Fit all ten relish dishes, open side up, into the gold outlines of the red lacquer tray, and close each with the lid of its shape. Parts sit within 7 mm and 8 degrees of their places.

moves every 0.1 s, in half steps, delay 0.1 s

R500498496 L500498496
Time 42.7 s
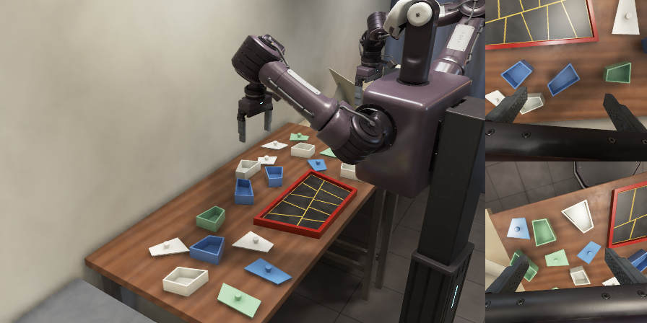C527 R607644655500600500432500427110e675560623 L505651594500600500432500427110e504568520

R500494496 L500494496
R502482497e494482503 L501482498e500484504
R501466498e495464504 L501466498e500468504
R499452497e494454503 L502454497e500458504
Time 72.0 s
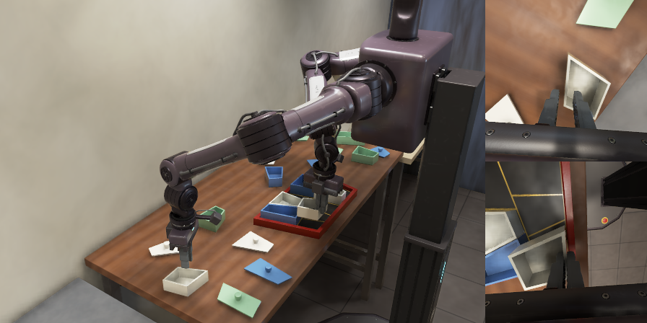C527 R555699552500600500583500444003e556602620 L457704498500600500481500402020e508592463

R502546501 L502534501
R502536501 L503528502
R503522499499498502517e505520499 L503516499499500502480
R504510500 L502506501e494496510
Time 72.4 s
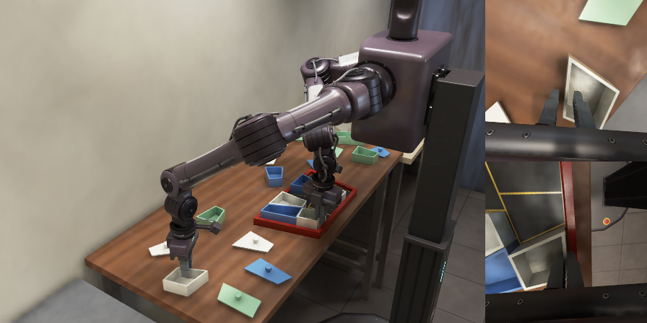C527 R555708552500600500583500445003e557608619 L456711498500600500482500402020e506595466

R503502502500500500500 L504500500
hold
hold
hold
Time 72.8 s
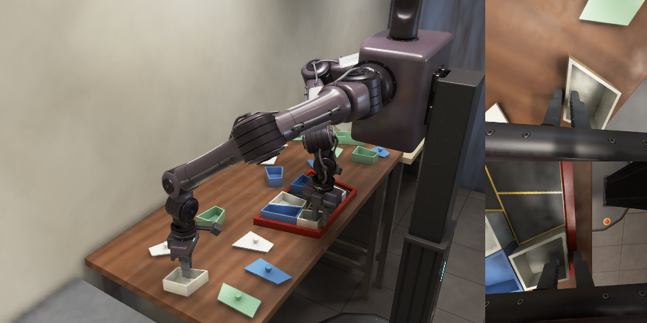C527 R555709552500600500583500445020e557609619 L456711498500600500482500402003e505594467

R503494499 L502492501
R503470499 L502468501
R504448505500502500500 L505442503500502500500
R512458523500504500500 L518432517500508500500
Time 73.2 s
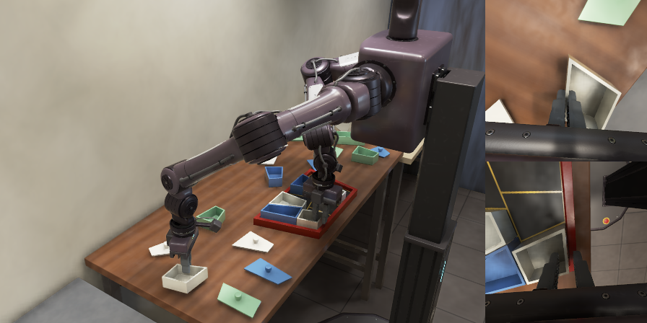C527 R555702552500600500583500444020e557606620 L456705498500600500481500402003e507592464

R520478546500508500500 L535436536500514500500
R529492579500516500500 L557454562500524500500
R534498605500522500500 L573472581500532500500
R541500613500522500500e547484603 L580486590500536500500
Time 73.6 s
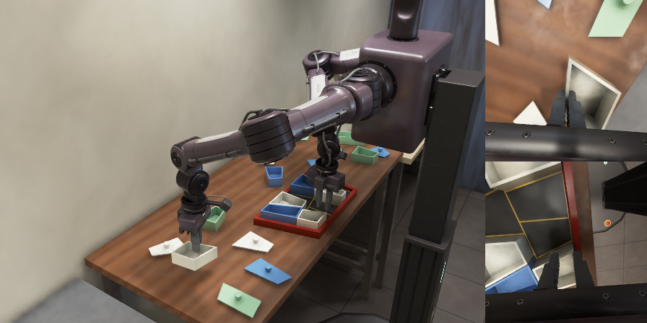C527 R560700568500600500576500435020e562604637 L467695511500600500464500407003e510590461

R541500613500522500500e557476602 L580494590500536500500
R539500612500522500500 L582498586501536498500
R542500612500522500500 L582500586501538498500e465504549
R542498612502524501500 L581498588500538500500e460502558
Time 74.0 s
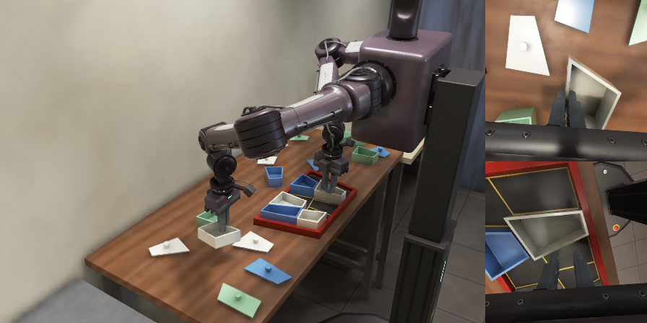C527 R568700591500600500566500425020e573600655 L483694528500600500442500418003e506591465

R542498612502524501500 L581498588500536500500e459506568
R542500612500522500500 L581498588500536500500e460510578
R541500613500522500500 L581498588500536500500e462514587
R539500612500524500500e650486544 L581498588500536500500e467512598
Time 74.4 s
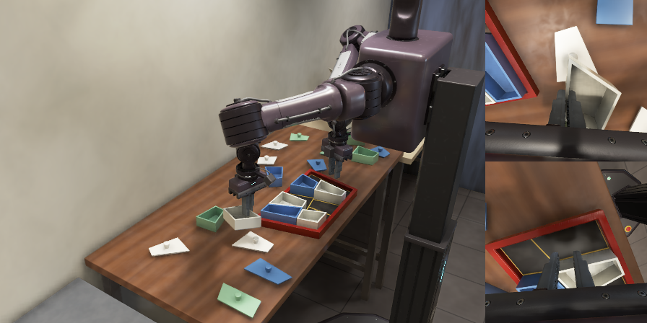C527 R576700616500600500551500414020e598594674 L500694548500600500421500438003e497592480

R540500611500524500500e663508524 L579498587500536500500e473512607
R543500614501524498500e651502506 L579498587500536500500e479514613
R543500614501524498500e627488492 L581498588501536498500e490514621
R539498612500522500500e606486484 L579500587501536498500e501514618
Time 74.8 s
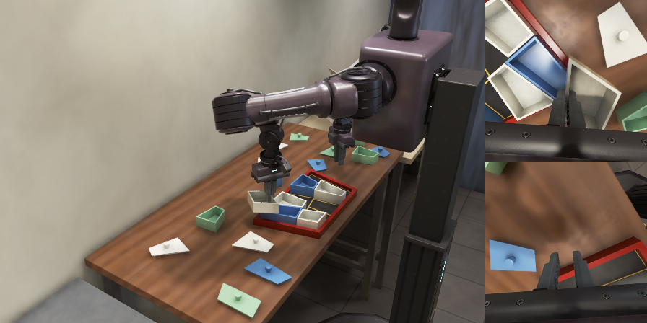C527 R585700641500600500535500406020e633592680 L518694568500600500407500463003e491595503

R539498612502522501500e587488481 L579500587502536501500e514514621
R539500612503524499500 L580498585502538501500e524512620
R540500611501524498500 L580498585500538500500e534488626
R539498610500522500500 L578498586500536500500e547484624
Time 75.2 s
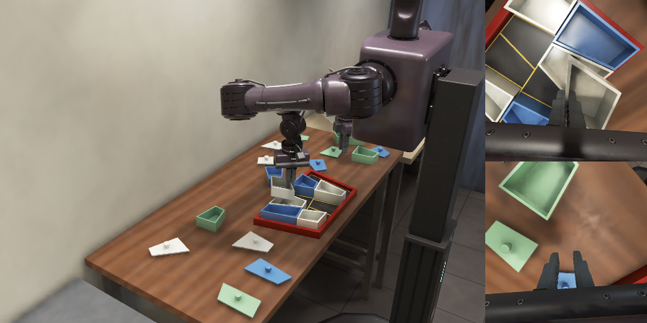C527 R595700670500600500515500401020e657589674 L538694590500600500400500494003e496597538

R539498610502522501500 L576498585500536500500e554496607
R539498610503524499500 L579498584503536499500e563502599
R538498607501524498500 L579498584503536499500
R536502601500522500500 L574500579501536498500
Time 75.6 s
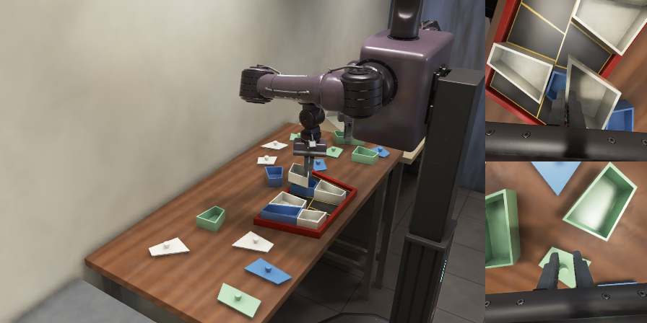C527 R603700693500600500499500400020e661589672 L553695608500600500402500519003e506596556

R532504592502518501500 L568502571500532500500
R523504568503514499500 L549504551502522501500
R512502539501508498500 L530504529503514499500
R504500514500504500500 L512500511e516512509
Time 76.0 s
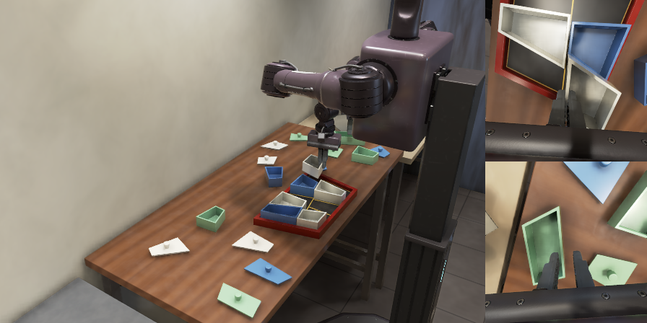C527 R609702711500600500487500401020e658589673 L567696623500600500408500539003e521597571

R500496500502502501500
L499498495
R502498497
L502500497499500502500
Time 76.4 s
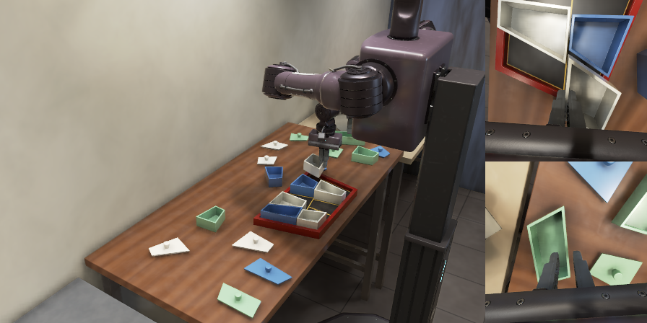C527 R609701712500600500485500401020e658589674 L567696623501600500409500541003e522599572

hold
R500498496
R500496493 L499498497
hold
